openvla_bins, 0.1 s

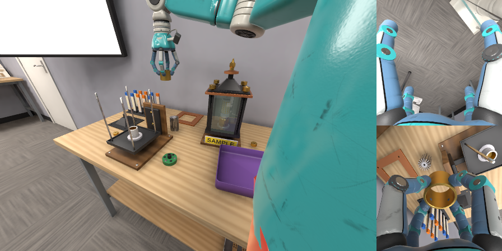R -91 -213 504, -1 88 48, -100 -5 8, 36, tips 0 -24 122, 26 0 122, 0 26 122, -24 0 122. L -352 94 -230, -1 88 48, 58 -38 72, 126, tips 0 73 123, 73 0 123, 0 -73 123, -73 0 123. Base. Head -54 29. Camera 1123, 0 -88 -48

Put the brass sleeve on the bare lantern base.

113 134 119 128 126 126 43 128 124 132 133 129 134 129 132 134 124 129 134 128 128 128 128 128 128 255 128 128 128 128 128 128 128 128 128 128 128 128 128 128 128 128 128
